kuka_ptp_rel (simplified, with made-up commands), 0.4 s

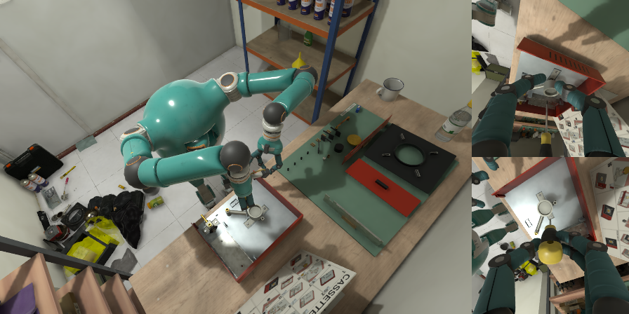R joints 140 40 -82 59 -65 108 -108, 548 -55 267, 0 -2 -100, 94 -34 0, 22, tips 0 -21 144, 12 17 146, -12 20 146. L joints 111 70 -57 114 -76 84 98, 473 101 166, 17 -31 -93, 90 44 2, 42, tips 0 15 146, 12 -15 147, -12 -74 146. Torso joints 409. Base. Camera 836 -185 972, -50 24 -83, 60 79 -13

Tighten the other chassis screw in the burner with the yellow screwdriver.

R: PTP_REL {A1 -4.73, A2 2.69, A3 1.88, A4 7.25, A5 -2.39, A6 -3.27, A7 -13.49}
R: GRIP(7.1)
L: PTP_REL {A1 0.02, A2 -0.04, A3 -0.02, A4 0.01, A5 -0.02, A6 0.00, A7 0.05}
L: GRIP(42.7)
